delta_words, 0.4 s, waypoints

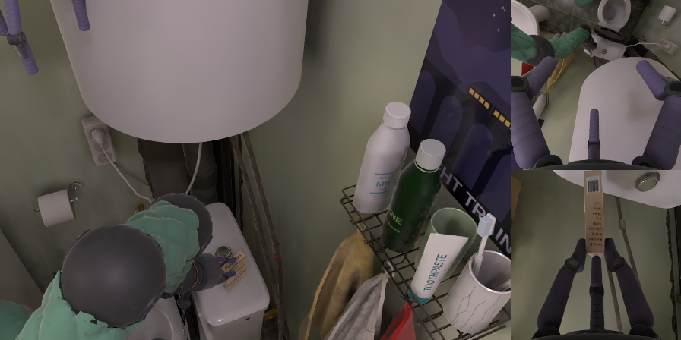R -60 1060 639, 50 68 53, -86 37 34, 25. L -264 347 525, 0 100 0, -92 0 39, 102. Camera 1960, 0 74 67, 100 -1 0

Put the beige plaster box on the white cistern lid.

R left 3 down 41 away 8 ccw 1 close 12 L near 1 tipaway 0
